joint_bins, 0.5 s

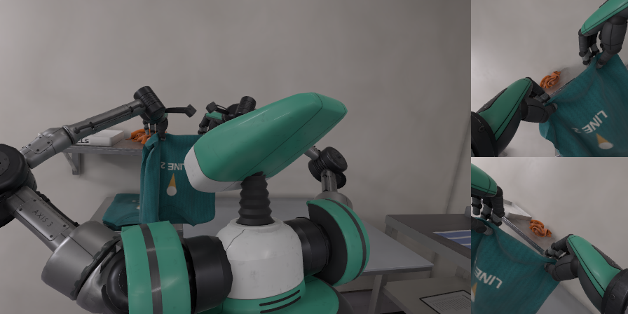R joints 136 43 -76 106 67 -79 63, 555 -76 1240, 50 15 -85, 86 6 51, 3, tips 14 43 123, 25 59 126, 4 62 127, -12 57 120, -28 54 109. L joints 142 47 -84 107 75 -66 51, 553 76 1239, 51 -16 -85, -80 27 -53, 0, tips 22 -45 122, 15 -60 126, 3 -55 125, -12 -50 122, -28 -52 109. Torso joints 157. Base. Camera -298 280 1354, 85 -49 -19, -48 -87 9

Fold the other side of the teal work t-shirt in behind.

128 128 128 128 128 128 128 0 128 128 128 128 128 128 128 128 128 128 128 128 128 128 128 128 128 128 128 128 128 128 0 128 128 128 128 128 128 128 128 128 128 128 128 128 128 128 128 161 236 104
